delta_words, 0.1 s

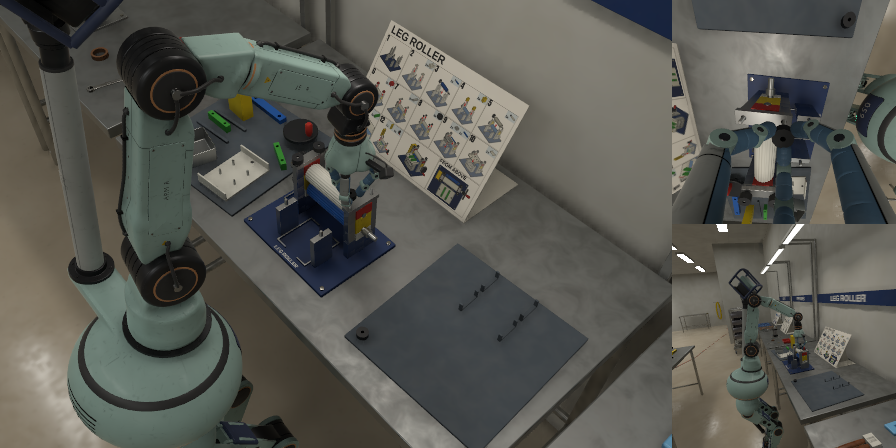R 28 1012 968, 1 100 0, -96 1 -28, 20, tips 0 -19 146, 15 8 146, -16 9 146. Base. Camera 2076, 0 75 66, 100 0 0

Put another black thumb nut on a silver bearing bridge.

R down 5 ccw 2 close 15t500507497i494495497m505496497
